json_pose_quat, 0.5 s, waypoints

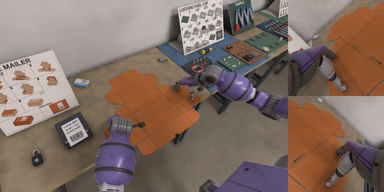R 520 -209 838, -6 -1 -100, 98 17 -6, 96, tips 15 -12 123, 21 106 124, 5 107 125, -13 107 122. L 519 216 838, -6 2 -100, -98 17 6, 96, tips 15 12 123, 21 -106 124, 4 -106 125, -13 -107 122. Base. Camera 183 341 1520, 51 -39 -77, -57 -82 3
{"right": {"position": [0.520, -0.209, 0.838], "rotation": [0.018, -0.643, -0.765, 0.023], "gripper": 0.096, "thumb": [0.015, -0.012, 0.123], "index": [0.021, 0.106, 0.124], "middle": [0.005, 0.107, 0.125], "ring": [-0.013, 0.107, 0.122]}, "left": {"position": [0.519, 0.216, 0.838], "rotation": [0.016, 0.643, -0.765, -0.024], "gripper": 0.096, "thumb": [0.015, 0.012, 0.123], "index": [0.021, -0.106, 0.124], "middle": [0.004, -0.106, 0.125], "ring": [-0.013, -0.107, 0.122]}, "base": [0.000, 0.000, 0.000]}

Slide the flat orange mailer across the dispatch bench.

{"right": {"position": [0.522, -0.215, 0.867], "rotation": [-0.002, -0.603, -0.798, -0.016], "middle": [0.004, 0.105, 0.126]}, "left": {"position": [0.492, 0.213, 0.865], "rotation": [0.017, 0.631, -0.775, -0.020], "middle": [0.004, -0.106, 0.126]}}
